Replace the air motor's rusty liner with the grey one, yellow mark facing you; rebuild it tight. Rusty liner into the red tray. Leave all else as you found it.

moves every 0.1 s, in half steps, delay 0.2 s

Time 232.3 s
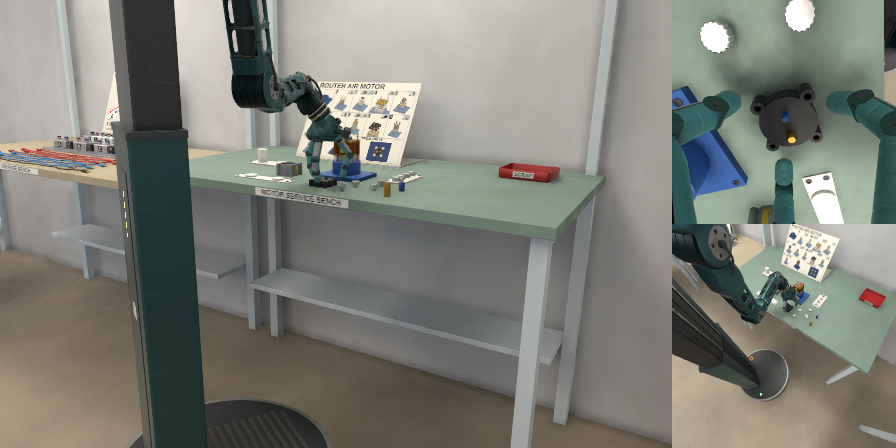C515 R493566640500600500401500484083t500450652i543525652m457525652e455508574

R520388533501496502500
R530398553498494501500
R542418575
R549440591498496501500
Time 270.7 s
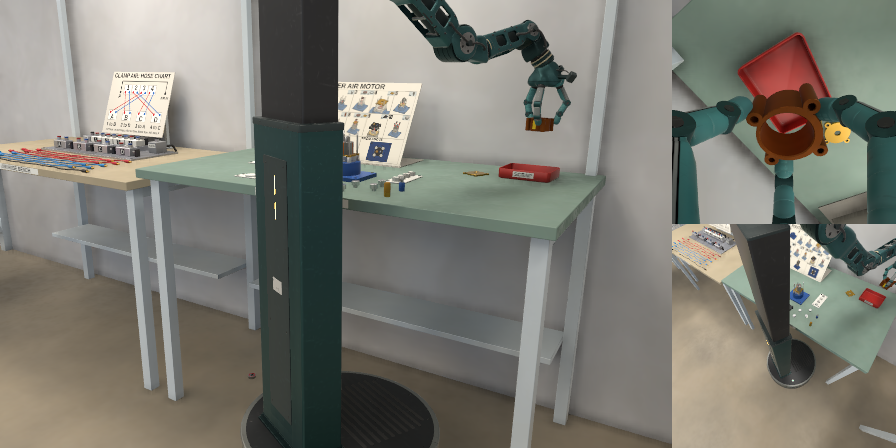C515 R649534667500600500400500508058t500461652i532518652m469518652e576484634

R500540500i488483494m510484495e500544500
R500540500i488483494m510484495e500544500
R497538499i488483494m510484495e500544500
R497526499i488483494m510484495e500542500
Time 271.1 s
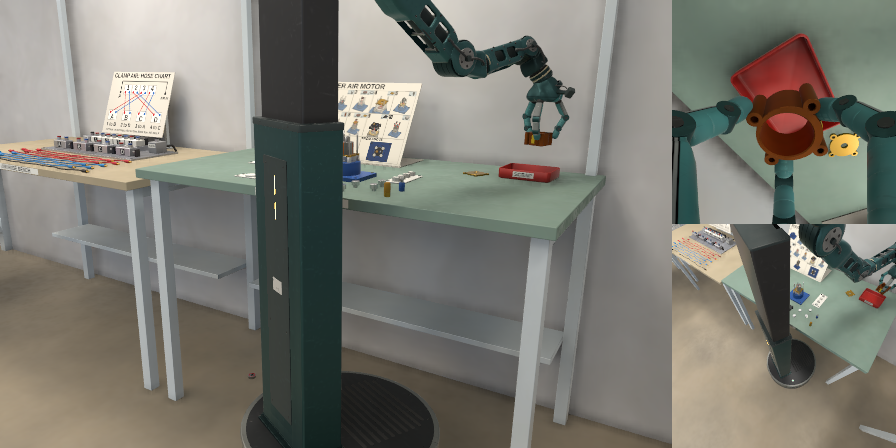C515 R649545667500600500400500508058t500461652i532518652m469518652e576493634

R500512500i488483494m510484495e500526500
R500500500i488483494m510484495
Ri488483494m510484495
Ri488483494m510484495
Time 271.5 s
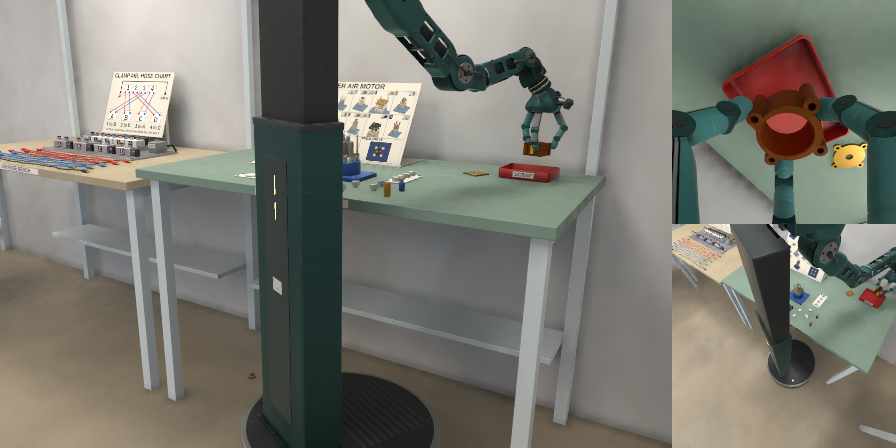C515 R649551667500600500400500508058t500461652i532518652m469518652e576501634

Ri488483494m510484495
R498500501i488483494m510484495
R495508504i488483494m510484495
R492520507i488483494m510484495
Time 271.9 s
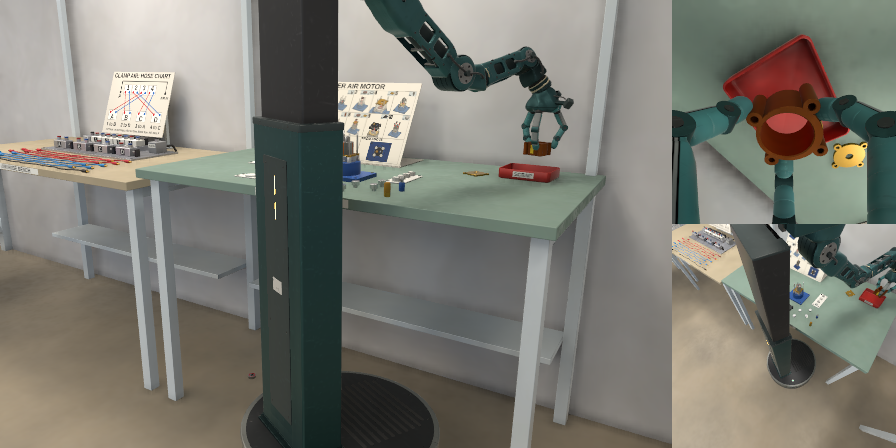C515 R649551667500600500400500508058t500461652i532518652m469518652e576501634

R485540513500498500500i488483494m510484495
R482556516i488483494m510484495
R487560511i488483494m510484495
R495550504i488483494m510484495
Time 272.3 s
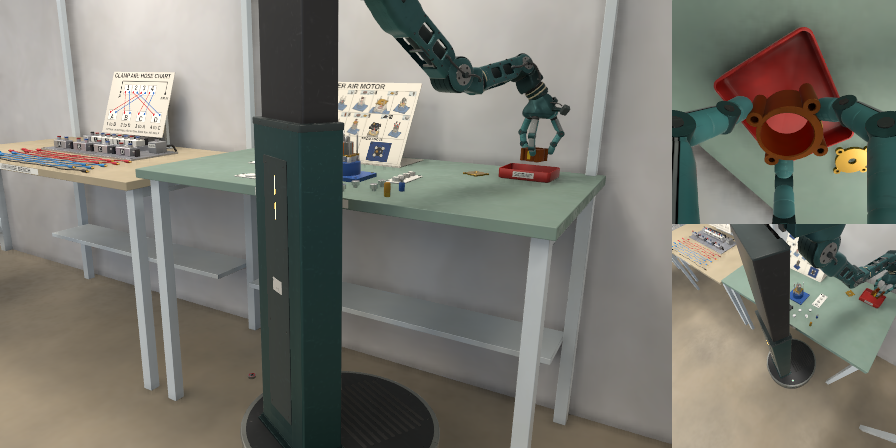C515 R647557669500600500400500507058t500461652i532518652m469518652e575502634

R498532501i488483494m510484495
R500520500t500515496i491487496m508488496
R500510500t500505499i497496499m503496499
R500504500t500499500i501500500m499500500
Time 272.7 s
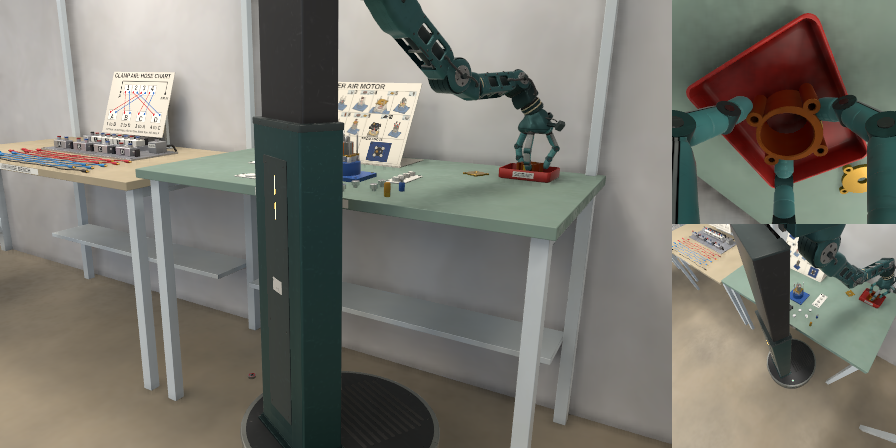C515 R646566670500600500400500507058t500461652i532518652m469518652e574502635

Rt500499500
Rt500499500i501501500m498501500
Rt500498500i502501500m498501500
Rt500497500i503502500m496502500
Rt500497500i503502500
Rt500499500m498501500
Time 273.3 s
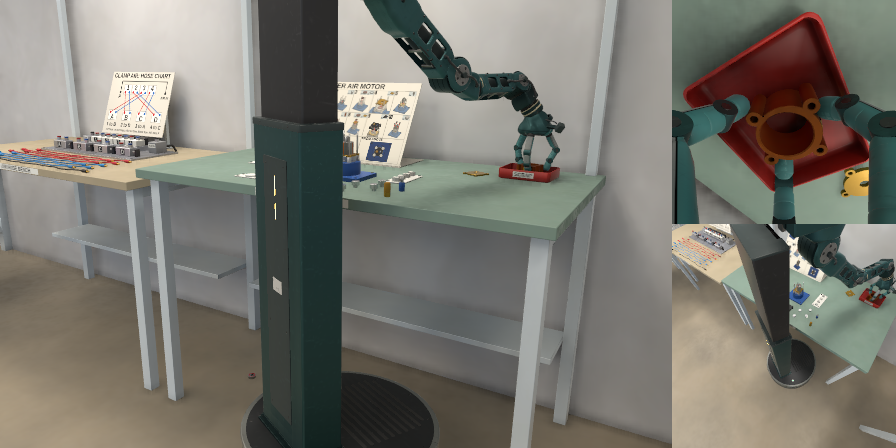C515 R646567670500600500400500507064t500458652i534520652m466520652e574502635

R497502499i502501500m498501500
hold
hold
hold
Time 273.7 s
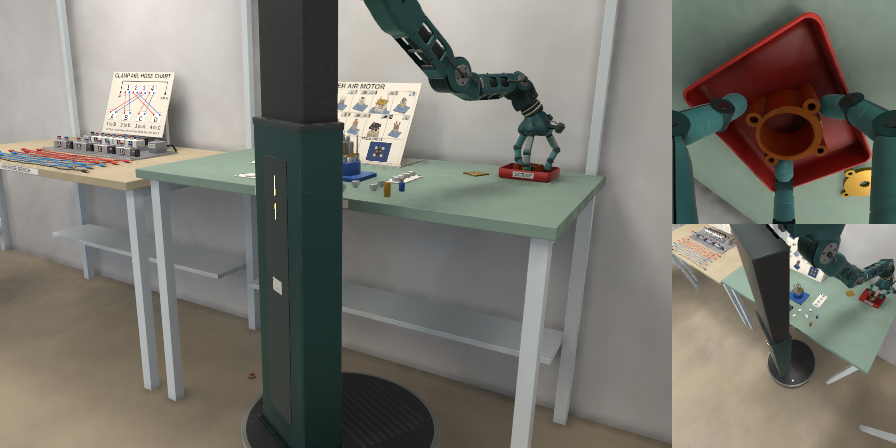C515 R646567670500600500400500507070t500455652i537521652m463521652e574502635

R500496500
R500484500e499484498
R500468500i501501501e499468498
R500452500e497458499
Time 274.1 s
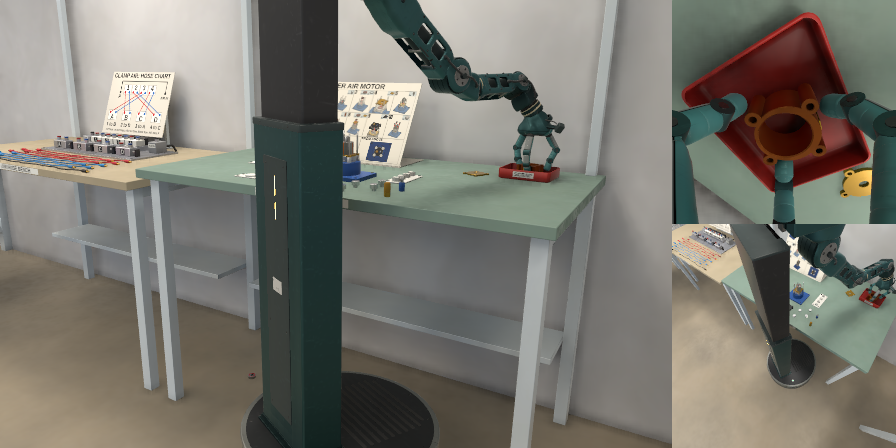C515 R646567670500600500400500507071t500456652i537522652m463522652e574502635

R498450501e497460499
R498454501e497460499
R500458500e499460498
R500460500e499460498
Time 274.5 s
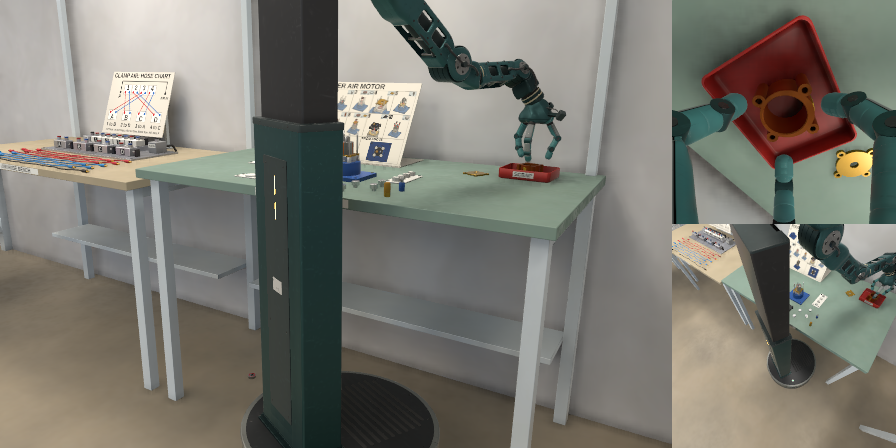C515 R646558670500600500400500507072t500456652i539522653m462522652e574495635

R500460500e500460500
R500462500e500458500
R500464500e500458500
R500474500e500458500
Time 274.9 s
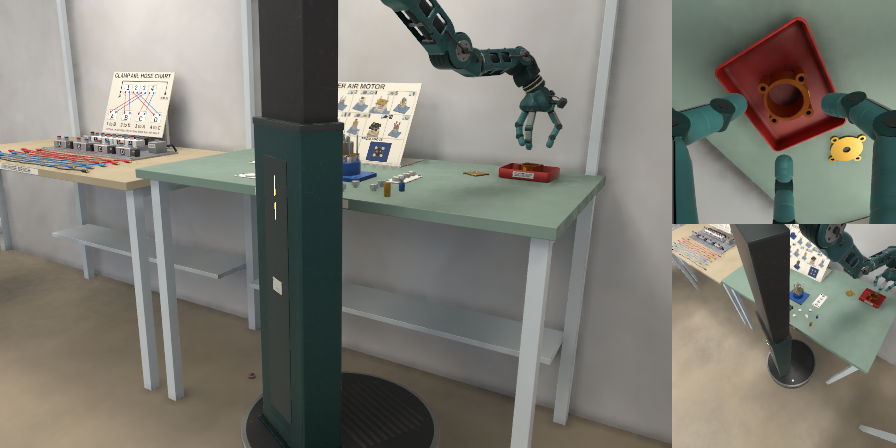C515 R646549670500600500400500507072t500456652i539522653m462522652e574487635

Re500474500
hold
hold
hold
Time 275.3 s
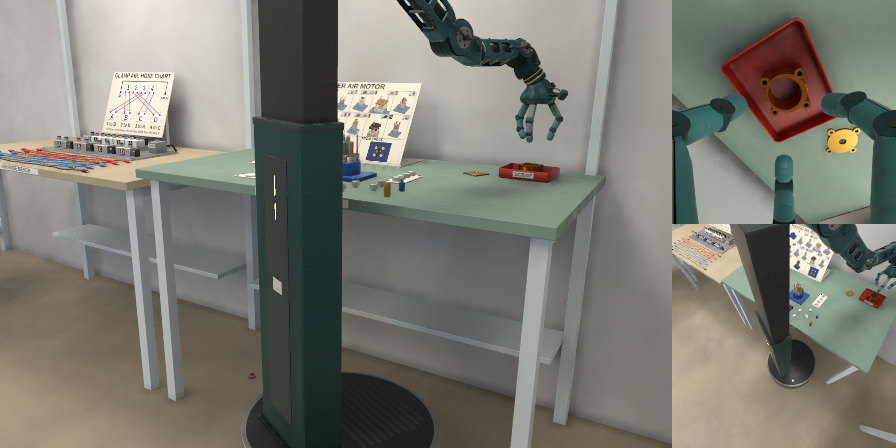C515 R646545670500600500400500507072t500456652i539522653m462522652e574479635

hold
R489498504500496500500t500498500i501501500m497501501
R472500510502492499500
R439512520500484500500
R412522527500480500500
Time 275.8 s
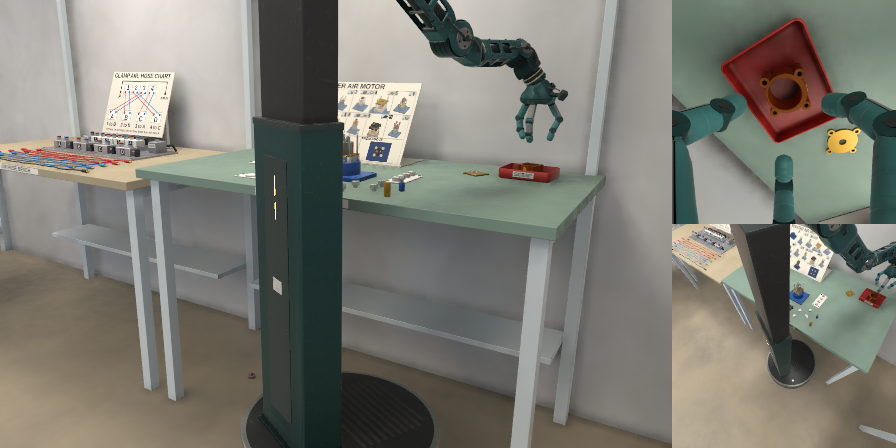C515 R645545670500600500400500507072t500455652i539522653m462522652e573480635

R389532535500474500500
R380534538500472500500
R384534537500472500500
R397532532501476502500
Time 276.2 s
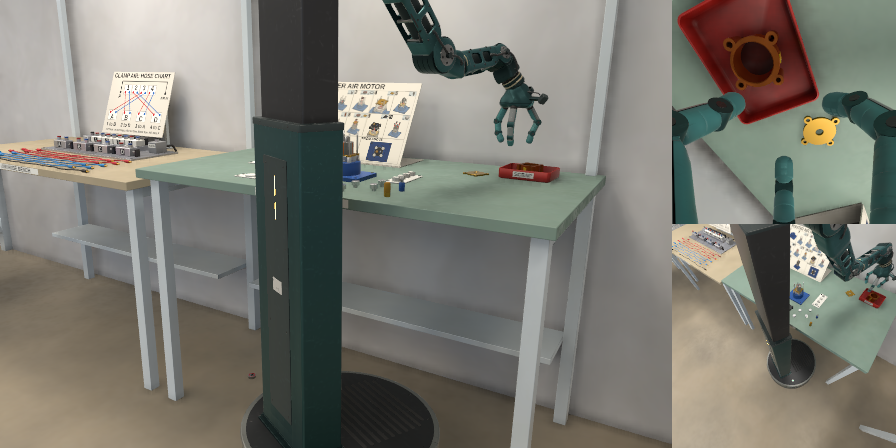C515 R629549676500600500400500493075t500454652i540523653m460523653e561491632

R435532520501484502500
R473530509501490502500
R496520501
hold
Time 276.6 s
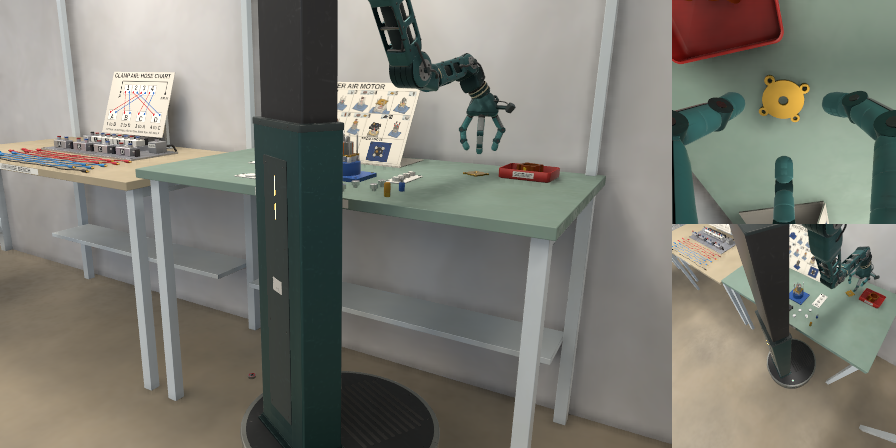C515 R609556682501600500403501476075t500454652i540523653m460523653e547499628

R500502500500500500500
hold
R500502500
R500514500
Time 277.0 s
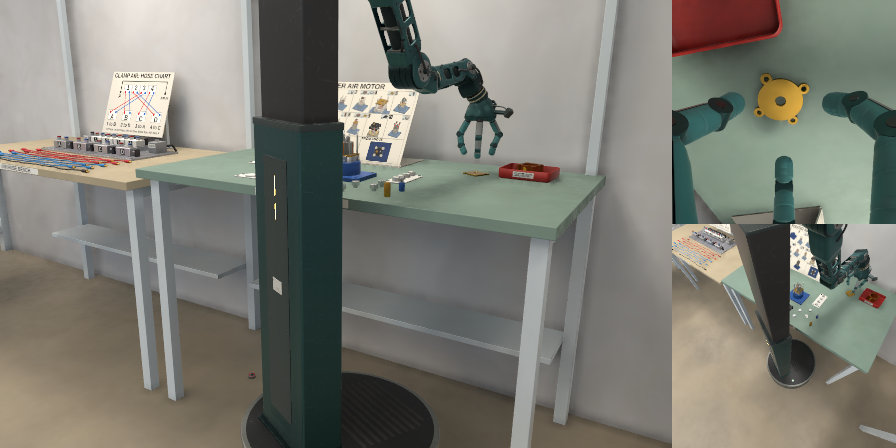C515 R608558682500600500403500474075t500454652i540523653m460523653e547499628

R500530500
R500546500
R501554502
R500550500
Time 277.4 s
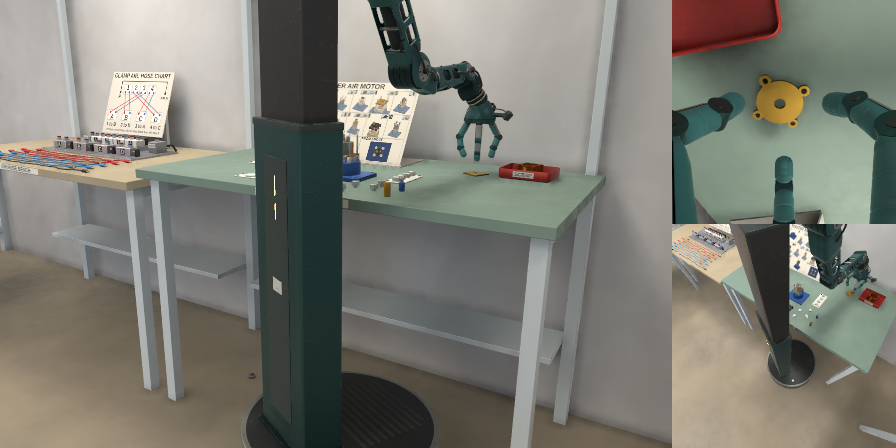C515 R608561682500600500403500474075t500454652i540523653m460523653e547499628

R500538500
R500524500
R500512500
R500506500
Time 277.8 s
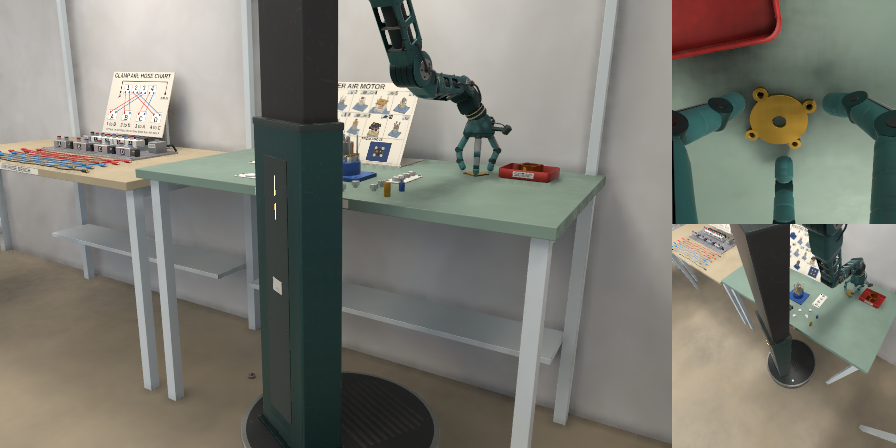C515 R608571682500600500403500474075t500454652i540523653m460523653e548498630

hold
hold
Rt500503500i498499500m503498500
Rt500508500i493496500m508496500
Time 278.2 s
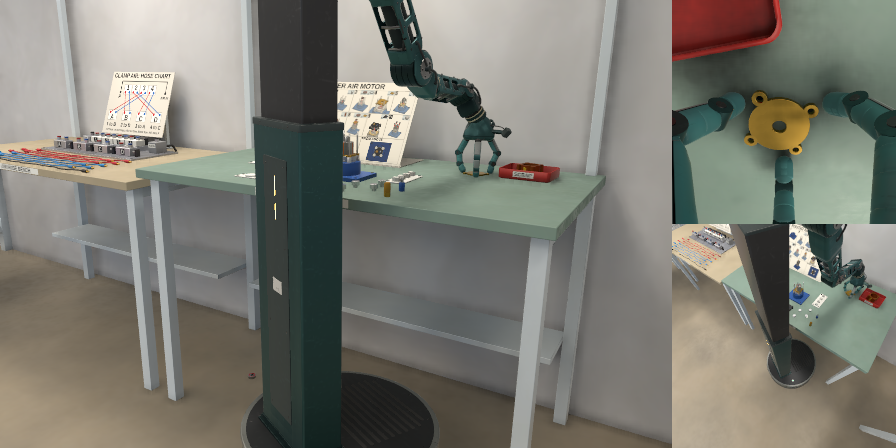C515 R608572682500600500403500474076t500454652i540523653m460523653e549498630

R500502500t500512500i489494500m511494500
Rt500512500i489494500m511494500
Rt500505500i495497500m505497500
Ri497498499m502499499
Rt500504499i493496498m507496498
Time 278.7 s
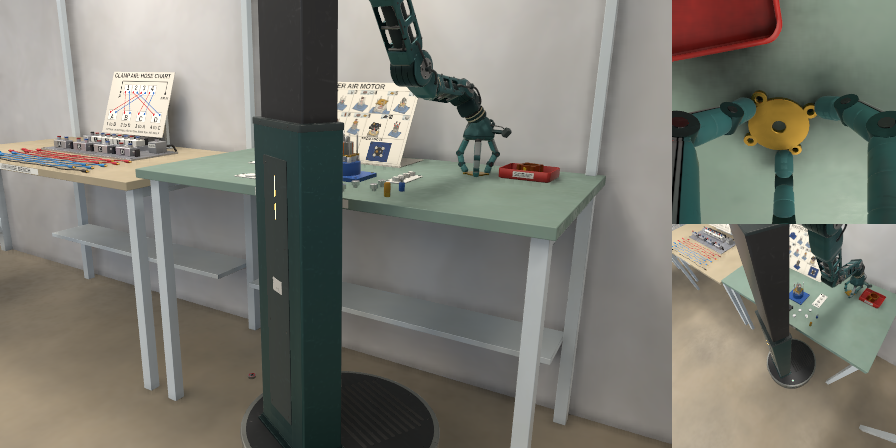C515 R608572682500600500403500474058t500464653i534519653m468519653e549498630

Rt500505498i491495497m508495497
hold
Rt500505498i492495498m507496498
Rt500505499i491495498m508495498
Rt500505499i490494497m509495497
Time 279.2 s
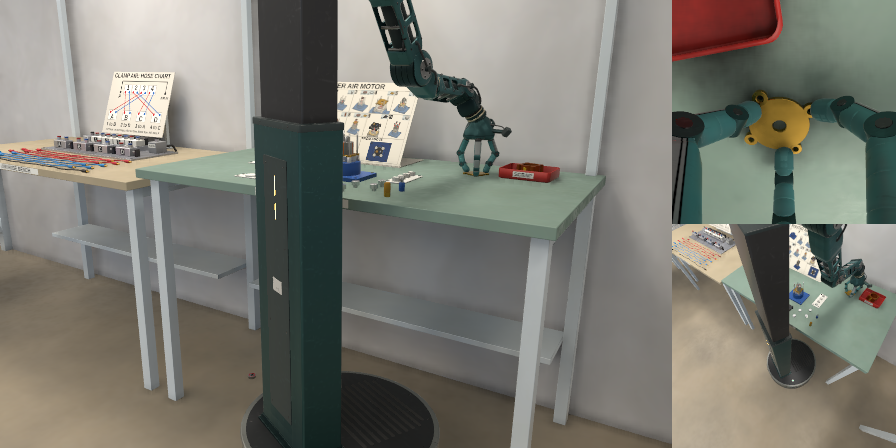C515 R608572682500600500403500474048t500471651i530517652m472516652e549498630

R499504498t500505499i489493497m510494497
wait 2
R499502498
R499500498
R499498498
R500496500
R500492500
R500490500
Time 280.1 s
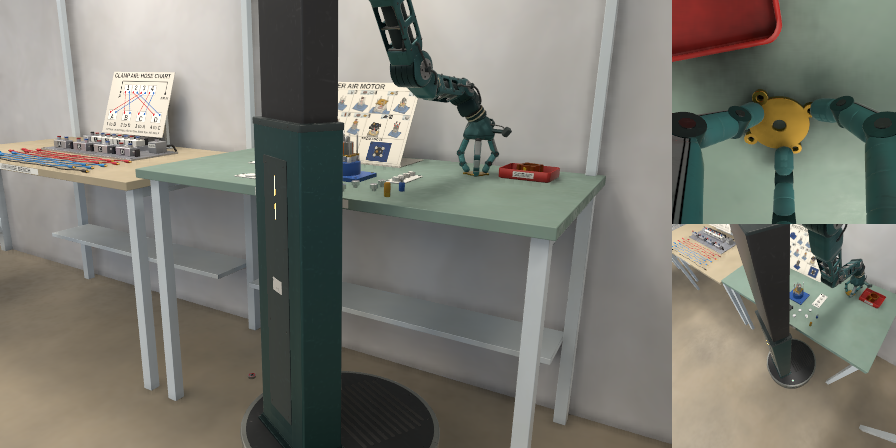C515 R608572682500600500403500474047t500471651i530517652m472516652e548498630

R500492500
R500494500
R500494500
R500494500
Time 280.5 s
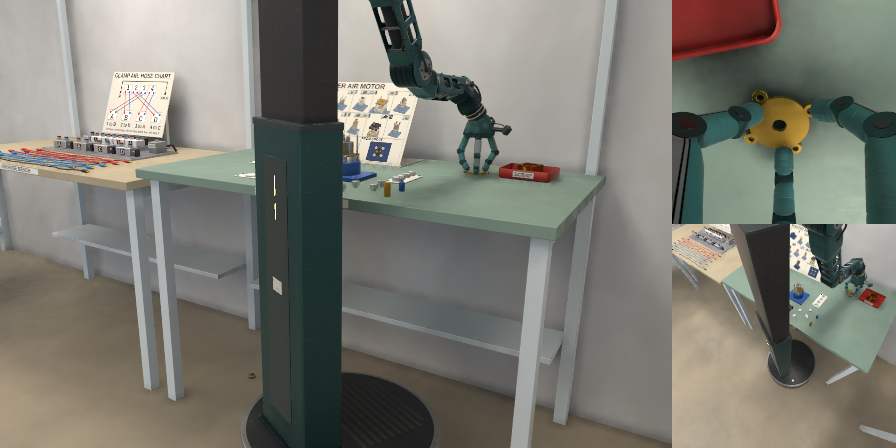C515 R608571682500600500403500474047t500471651i530517652m472516652e548498629

hold
R500496500
hold
hold
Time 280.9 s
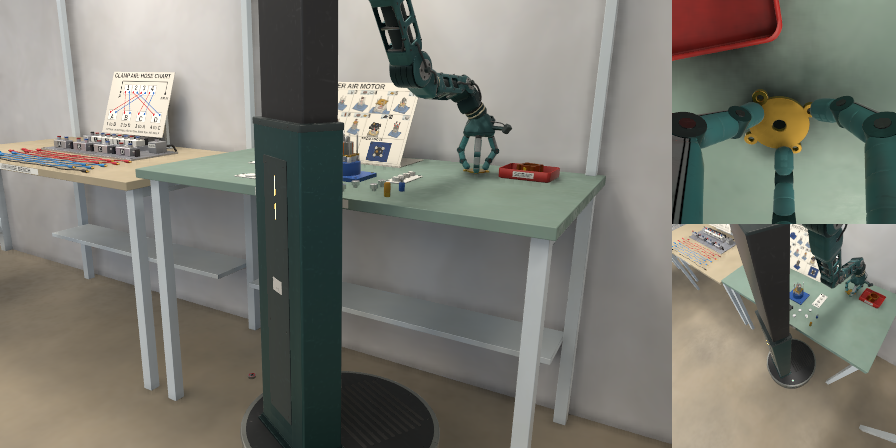C515 R608570682500600500403500474047t500471651i530517652m472516652e548499629

R500490500
R500478500
R500468500
R499466498
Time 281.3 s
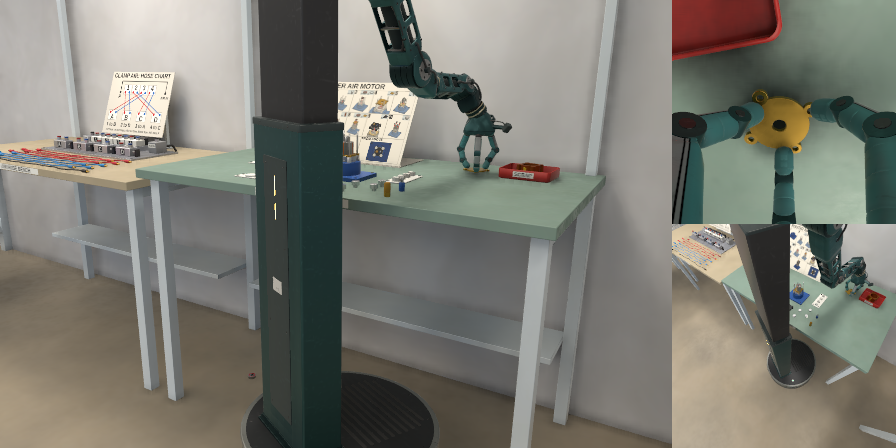C515 R608568682500600500403500474047t500471651i530517652m472516652e548499629

R500460500
R504452499500498500500
R517434494500496500500
R534420487500496500500
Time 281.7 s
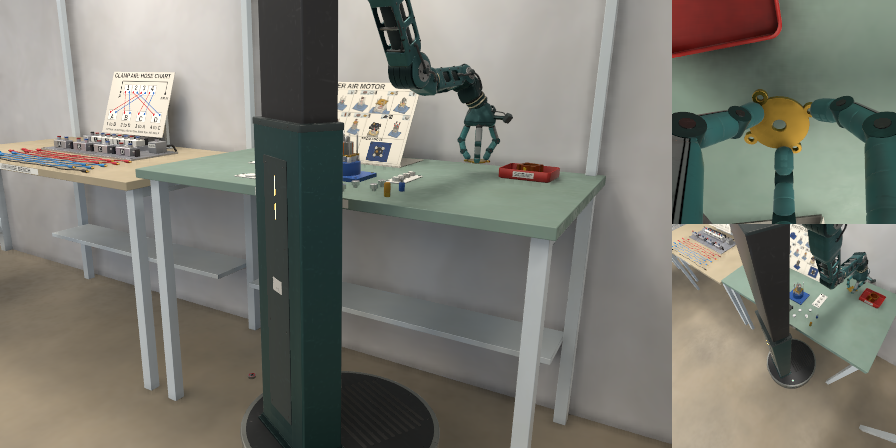C515 R608561682500600500403500474047t500471651i530517652m472516652e547499628

R564420477500496500500
R589432468498494501500
R607444462498494501500
R609450461500494500500
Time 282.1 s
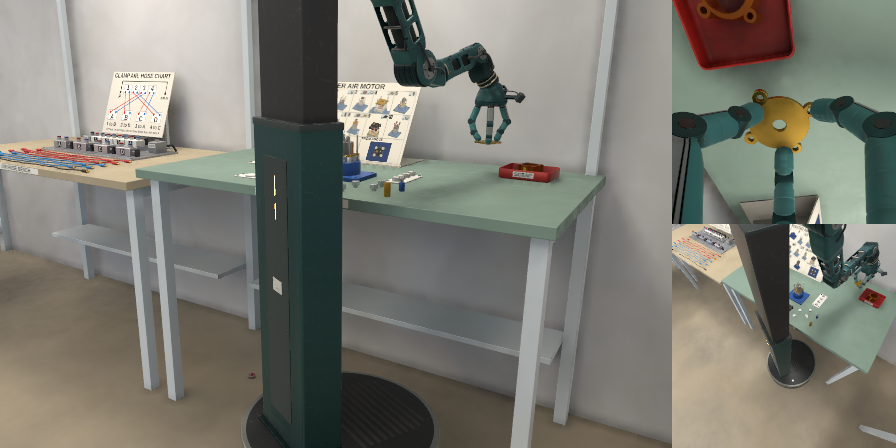C515 R617546679501600500404501471047t500471651i530517652m472516652e551498628

R601456462500496500500
R584460468500496500500
R556472477500494500500
R532484487500494500500
